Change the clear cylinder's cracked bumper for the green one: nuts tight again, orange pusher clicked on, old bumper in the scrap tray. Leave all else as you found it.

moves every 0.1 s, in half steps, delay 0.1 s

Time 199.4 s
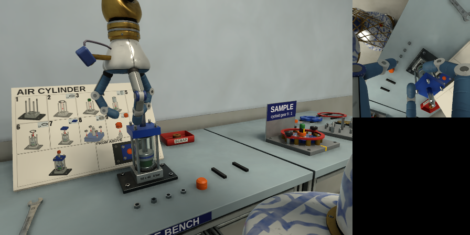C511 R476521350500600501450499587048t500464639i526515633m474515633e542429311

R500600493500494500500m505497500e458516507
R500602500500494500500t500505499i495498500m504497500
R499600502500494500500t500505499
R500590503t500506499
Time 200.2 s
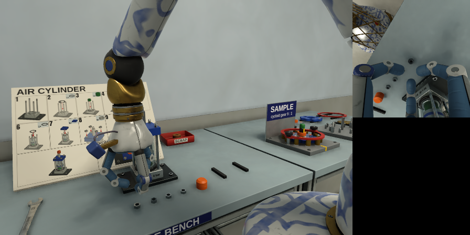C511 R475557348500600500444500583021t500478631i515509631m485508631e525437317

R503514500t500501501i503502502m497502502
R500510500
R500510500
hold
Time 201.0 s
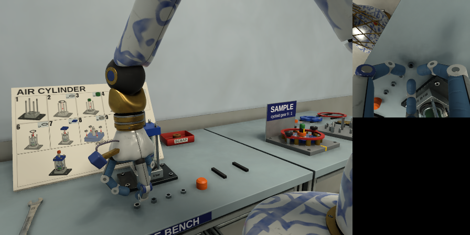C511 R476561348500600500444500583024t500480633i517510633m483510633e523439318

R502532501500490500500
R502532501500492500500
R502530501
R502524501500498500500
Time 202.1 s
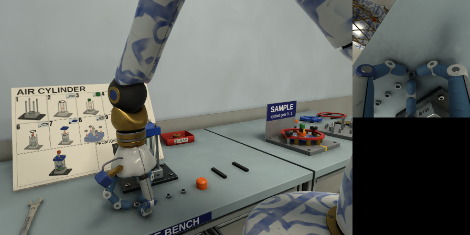C511 R476569348500600500438500579022t500481632i516510632m483510632e519443321

Rt500503501i496498501m504498501
Rt500503501i496498501m504498501
Rt500503501i496498501m504498501
Rt500499500i500499500m501500500
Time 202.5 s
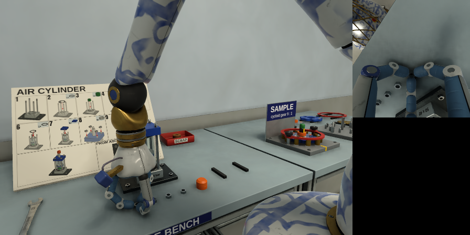C511 R476569348500600500438500579010t500487632i511507632m488507632e519443321

Rt500501498i497498497m503498497
Rt500503497i495497495m505497495
R501506498i494497496m506497496
R501498498
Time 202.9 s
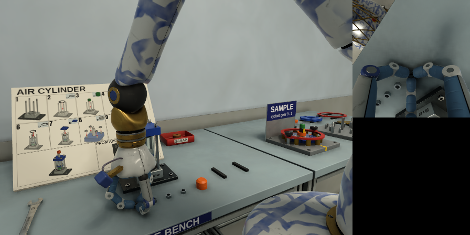C511 R476570348500600500438500579008t500487631i510506631m489506631e519443321

R501484498
R500468500
R500452500500504500500
R500434500500508500500
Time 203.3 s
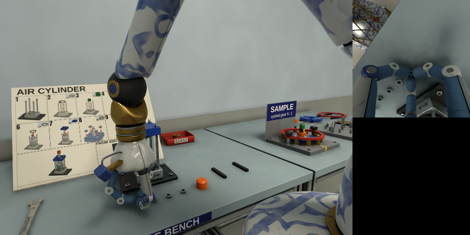C511 R476565348500600500438500579008t500487631i510506631m489506631e520441320

R500414500500512500500
R500398500498514499500
R500388500498514499500
R499386502498514499500
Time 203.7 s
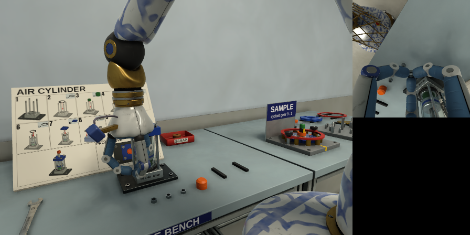C511 R476546348500600500445500584008t500487631i510506631m489506631e530435315

R499386504500516500500
R495392521501518498500
R489402544500518497500
R482426571498518499500
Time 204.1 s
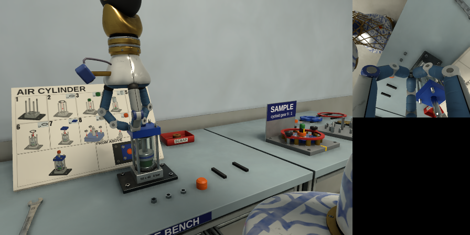C511 R475523351500600501456499590008t500487631i510506631m489506631e540430312

R479456593498518499500
R475480605500518500500
R474496611501516498500
R478516597500514500500
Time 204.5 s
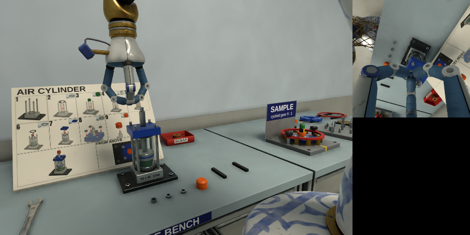C511 R471514370500600500468500595008t500487631i510506631m489506631e534433318

R484540572502514501500
R490550542502512501500
R495544518502508501500e478516507
R498530506
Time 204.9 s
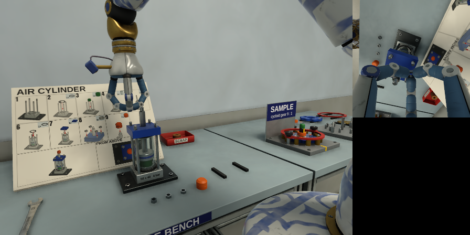C511 R468522383500600499476501597008t500487631i510506631m489506631e525441327

hold
hold
hold
hold
R499510502
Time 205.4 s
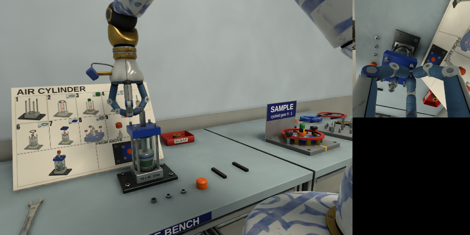C511 R468525383500600500477500597008t500487631i510506631m489506631e523442327

R500520503t500504498i495497497m505496497
R500522503
R500518500
R500516500
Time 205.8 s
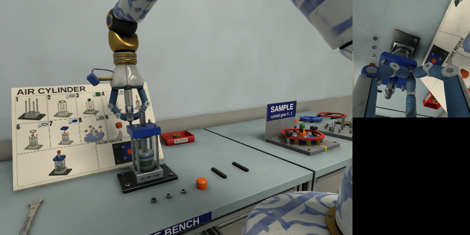C511 R468528384500600500477500597008t500488631i510506631m489506631e522443328

R500512500
R500506500
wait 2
Rt500502499i498498499m503499499
Rt500500501i499500500m501500500
R502500501t500499500i501501500m499500500
R502496501t500498500i501501500m498501500
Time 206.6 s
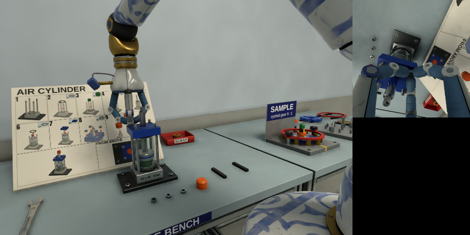C511 R468530384500600500477500597009t500487632i511506632m489506632e522443328

R500484500t500498499i502501499
R500468500t500497500i502501500m497501500
R500448500500496500500t500495500i505503500m496503500
R503434495500492500500i504503501m496503500
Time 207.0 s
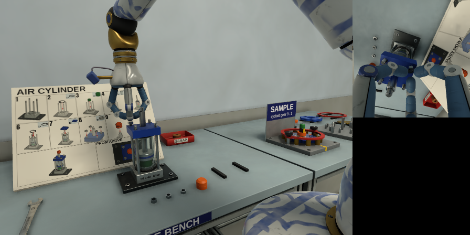C511 R468526384500600500477500597014t500484632i513507631m486507632e523442328

R512434479500490500500
R523448457500490500500t500499501i502501501
R534470434498490499500m499501501
R544488416498488499500
